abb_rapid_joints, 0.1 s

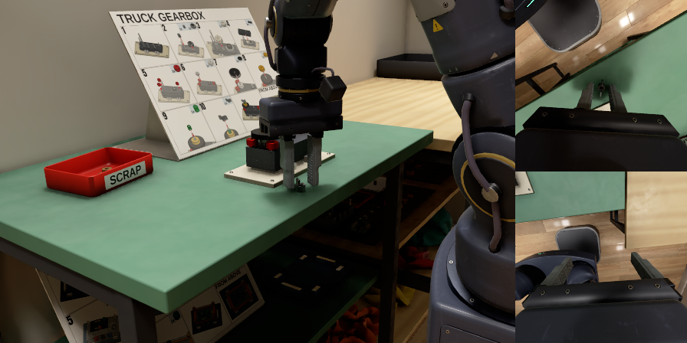R joints -16 -18 -4 108 -21 94 12, 266 -276 217, 0 0 -100, 0 -100 0, 110. L joints -15 23 8 115 -28 53 9, 377 109 21, 0 0 -100, 55 84 0, 28. Torso joints 397. Camera -22 703 263, 60 -74 -31, -78 -62 -3
T_ROB_R: MoveAbsJ [-16.0,-17.9,-4.0,108.2,-20.8,93.9,11.6], vmax, fine, tool0;
T_ROB_R: g_MoveTo 110.0;
T_ROB_L: MoveAbsJ [-15.0,23.3,8.3,115.3,-27.6,53.1,8.6], vmax, fine, tool0;
T_ROB_L: g_MoveTo 27.8;
Set_torso [396.9];

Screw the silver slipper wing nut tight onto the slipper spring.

T_ROB_L: MoveAbsJ [-14.7,23.8,8.0,115.9,-28.0,51.6,8.8], vmax, fine, tool0;
